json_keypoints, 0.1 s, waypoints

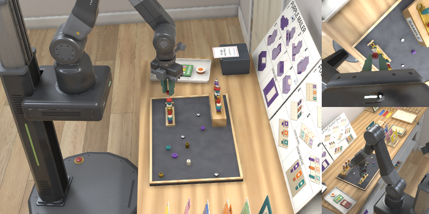R 417 -61 102, 0 0 -100, 86 -50 0, 18. Camera 597 -1517 1244, -11 76 -64, 99 9 -6
{"arm": {"points": [417.2, -61.2, 222.0, 400.7, -51.2, 102.0, 433.9, -70.5, 102.0]}}

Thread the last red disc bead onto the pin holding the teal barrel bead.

{"arm": {"points": [416.9, -60.5, 186.0, 408.0, -55.3, 66.0, 425.4, -65.7, 66.0]}}
